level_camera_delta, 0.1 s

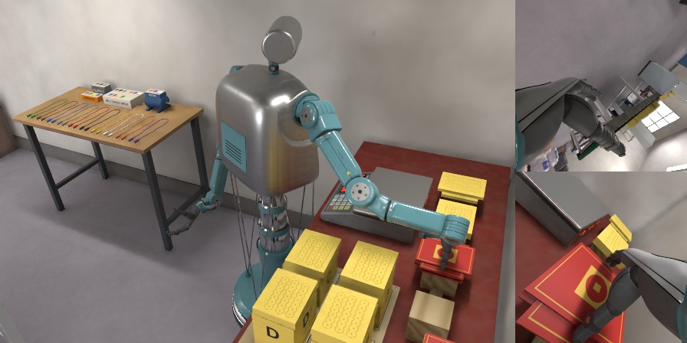R 552 1029 1038, 4 100 1, 47 -3 88, 96, tips 15 -29 113, 21 121 114, 4 122 115. L -457 1194 1475, -78 -39 -49, 32 -92 23, 96, tips 15 12 123, 21 -106 124, 4 -106 125. Base. Camera 1933, -4 54 84, 100 7 0

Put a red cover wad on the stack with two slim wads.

R505500510t500502501i500496502m500498501 L500500500 B500500500
